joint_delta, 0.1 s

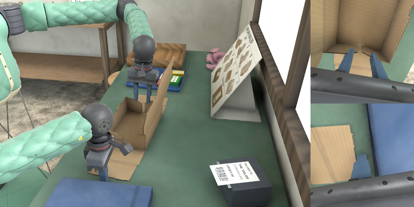R joints 67 54 -70 109 78 -95 46, 736 -284 12, 0 0 -100, 11 -99 0, 0. L joints 90 39 -92 107 93 -85 -23, 740 97 74, -5 -7 -100, -100 1 4, 39. Torso joints 541. Base. Camera 1055 -877 650, -22 83 -51, 97 25 -1

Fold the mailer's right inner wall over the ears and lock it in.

R497499498497497504500501 L490492498479525487487504 T498 B500500500
